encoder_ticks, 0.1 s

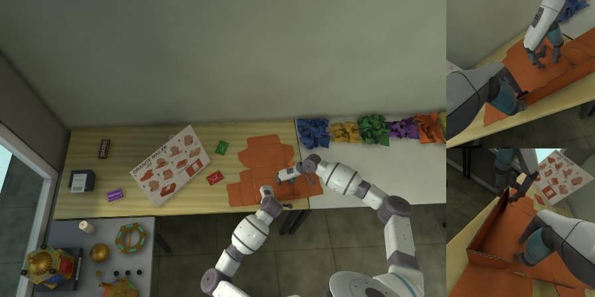R joints 78 34 -75 76 93 -54 -47, 759 -70 824, -1 0 -100, 21 98 0, 13, tips 23 35 154, 23 81 155, 8 55 93. L joints 49 29 -46 111 16 -85 47, 670 67 863, -1 1 -100, -100 5 1, 4, tips 23 -41 154, 24 -76 155, 9 -54 90. Torso joints 513. Base. Camera 130 401 2578, 47 -8 -88, -20 -98 -1
2936,2433,1193,2918,3112,1435,1511,13,23,35,154,23,81,155,8,55,93,2606,2378,1524,3313,2234,1083,2586,4,23,-41,154,24,-76,155,9,-54,90,513,0,0,2048

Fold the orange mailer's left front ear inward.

2928,2429,1192,2908,3113,1443,1501,21,24,31,155,21,89,156,8,55,93,2612,2381,1531,3318,2237,1081,2582,4,23,-41,153,24,-77,155,9,-54,90,512,0,0,2048
